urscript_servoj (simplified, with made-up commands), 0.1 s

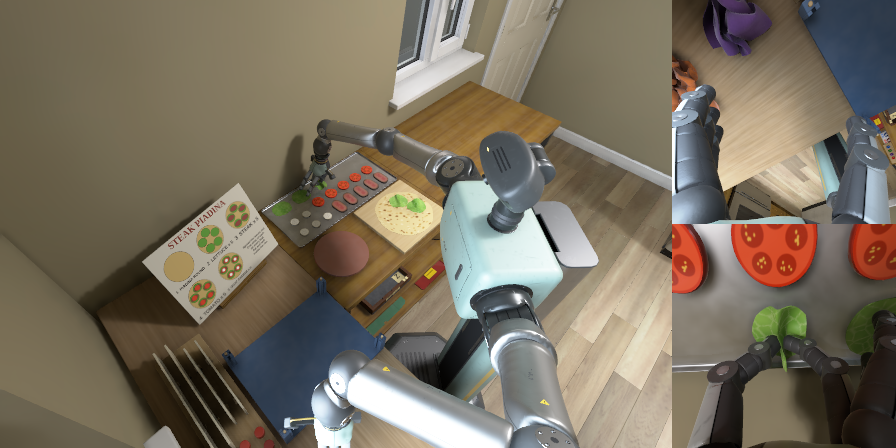R joints 55 63 -55 38 -71 -14 15, 495 -711 23, 9 -12 -99, 74 68 -1, 0, tips 0 -12 145, 23 89 140, 0 6 147, -23 89 139. L joints -24 130 24 117 -67 29 -129, 451 368 295, 0 0 -100, 0 -100 0, 126, tips 0 76 145, 23 -74 147, 0 -74 147, -23 -74 147. Torso joints 802. Base. Camera 457 542 1216, -2 -64 -77, -100 3 1
right: servoj([0.9600, 1.0965, -0.9677, 0.6604, -1.2455, -0.2489, 0.2599])
right: rq_move(255)
right: set_thumb([0.000, -0.012, 0.145])
right: set_index([0.023, 0.089, 0.140])
right: set_middle([0.000, 0.006, 0.147])
right: set_ring([-0.023, 0.089, 0.139])
left: servoj([-0.4212, 2.2758, 0.4261, 2.0490, -1.1609, 0.5075, -2.2546])
left: rq_move(0)
left: set_thumb([0.000, 0.076, 0.145])
left: set_index([0.023, -0.074, 0.147])
left: set_middle([0.000, -0.074, 0.147])
left: set_ring([-0.023, -0.074, 0.147])
set_torso([0.802])
set_base([0.000, 0.000, 0.0000])

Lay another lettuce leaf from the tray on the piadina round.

right: servoj([0.9627, 1.1081, -0.9615, 0.6791, -1.2586, -0.2503, 0.2685])
right: rq_move(254)
right: set_thumb([0.000, -0.001, 0.141])
right: set_index([0.023, 0.082, 0.143])
right: set_middle([0.000, -0.008, 0.140])
right: set_ring([-0.023, 0.082, 0.143])
left: servoj([-0.4189, 2.2743, 0.4256, 2.0509, -1.1619, 0.5073, -2.2546])
